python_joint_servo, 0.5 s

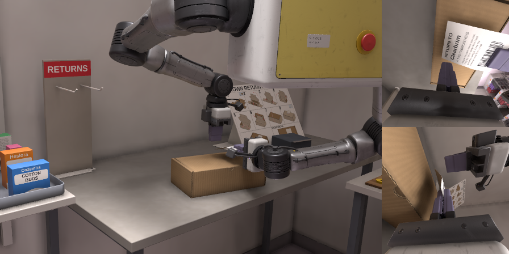R joints 16 28 -82 106 -71 -71 9, 380 -51 133, 99 14 -3, 3 0 100, 0. L joints 76 14 -108 92 74 -70 1, 463 2 152, 1 0 -100, -99 -13 -1, 0. Torso joints 470. Base. Camera -763 542 496, 91 -34 -23, -34 -94 4
right.servo_j([0.282, 0.496, -1.433, 1.857, -1.248, -1.242, 0.164])
right.gripper.move(0.000)
left.servo_j([1.321, 0.247, -1.890, 1.610, 1.289, -1.214, 0.010])
left.gripper.move(0.000)
torso.move(0.470)
base.move(0.000, 0.000, 0.000)

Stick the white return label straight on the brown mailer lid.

right.servo_j([0.272, 0.382, -1.442, 1.784, -1.261, -1.269, 0.128])
left.servo_j([1.321, 0.248, -1.890, 1.610, 1.288, -1.213, 0.010])
